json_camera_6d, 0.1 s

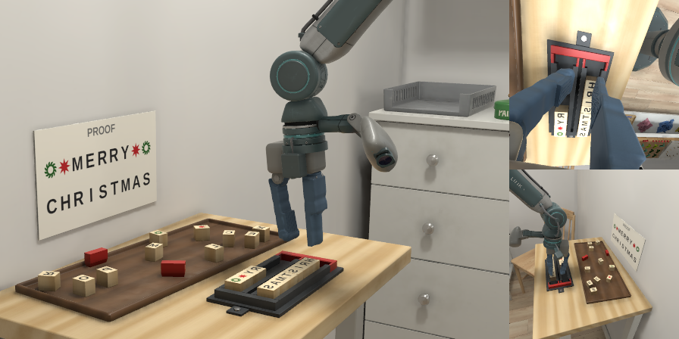R 88 104 1157, 9 99 14, 81 1 -58, 30. Camera 394, 1 -98 -20
{"arm": {"position": [0.088, 0.104, 1.157], "rotation": [0.573, -0.160, 0.804, 0.815, 0.009, -0.580], "gripper": 0.030}}

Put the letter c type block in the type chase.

{"arm": {"position": [0.054, 0.097, 1.190], "rotation": [0.774, -0.122, 0.621, 0.630, 0.057, -0.775], "gripper": 0.030}}
